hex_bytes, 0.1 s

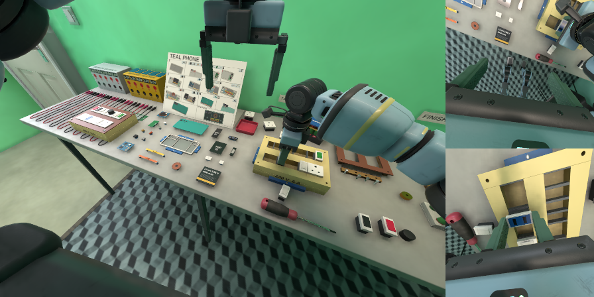R 200 382 363, 0 100 0, 40 0 92, 43. L 32 126 310, 0 100 0, 97 0 -26, 110. Base. Head 15 44. Camera 458, 0 69 72, 100 0 0

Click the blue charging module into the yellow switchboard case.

8007FF84D800800800B28800800800800800800000800800800800800
